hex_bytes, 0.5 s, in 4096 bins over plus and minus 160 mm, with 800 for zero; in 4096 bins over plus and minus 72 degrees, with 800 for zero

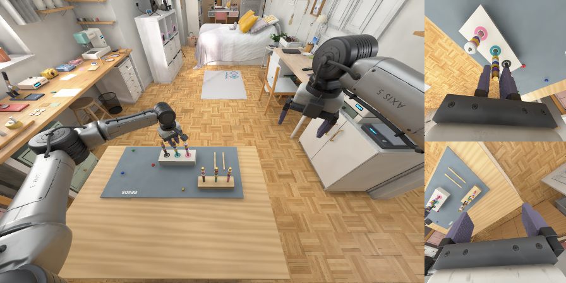R 256 273 308, 0 100 0, 85 0 -53, 94. L -195 533 471, 0 100 0, -76 0 -65, 21. Base. Camera 704, 0 75 66, 100 0 0

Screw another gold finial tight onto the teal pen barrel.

8008008008008008000008017FF7FB80280117DC71800800800
